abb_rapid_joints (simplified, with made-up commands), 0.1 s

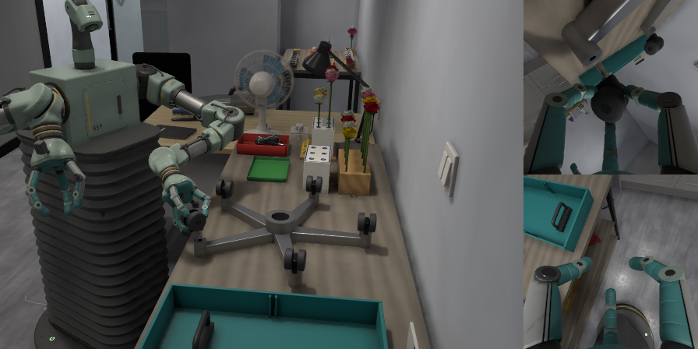R joints 111 77 -93 126 -147 113 -5, 463 -440 229, 51 -26 -82, -85 -31 -42, 60, tips 0 -38 147, 33 19 147, -33 19 146. L joints 77 8 -102 107 22 -83 19, 568 -147 111, 83 -47 -30, 52 84 15, 44, tips 0 31 146, 26 -15 146, -25 -16 147. Torso joints 302. Base. Camera 1391 -1060 742, -51 77 -39, 83 56 1
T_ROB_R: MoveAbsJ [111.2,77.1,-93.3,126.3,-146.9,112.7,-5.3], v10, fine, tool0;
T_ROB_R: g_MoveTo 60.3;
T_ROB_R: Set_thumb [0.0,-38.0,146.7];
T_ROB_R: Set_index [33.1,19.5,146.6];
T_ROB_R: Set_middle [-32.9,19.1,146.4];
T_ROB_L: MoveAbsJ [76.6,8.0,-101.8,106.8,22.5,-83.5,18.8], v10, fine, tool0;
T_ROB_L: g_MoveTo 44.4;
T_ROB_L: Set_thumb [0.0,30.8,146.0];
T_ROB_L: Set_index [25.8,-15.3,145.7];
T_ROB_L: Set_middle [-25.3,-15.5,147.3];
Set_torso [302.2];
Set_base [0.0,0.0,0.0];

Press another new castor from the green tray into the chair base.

T_ROB_R: g_MoveTo 60.1;
T_ROB_R: Set_thumb [0.0,-38.3,145.9];
T_ROB_R: Set_index [33.5,19.4,147.1];
T_ROB_R: Set_middle [-33.1,19.4,146.5];
T_ROB_L: MoveAbsJ [76.6,8.2,-101.8,107.0,22.3,-83.5,18.9], v10, fine, tool0;
T_ROB_L: g_MoveTo 29.2;
T_ROB_L: Set_thumb [-0.5,7.8,136.3];
T_ROB_L: Set_index [1.7,-0.3,133.7];
T_ROB_L: Set_middle [7.0,4.2,125.8];
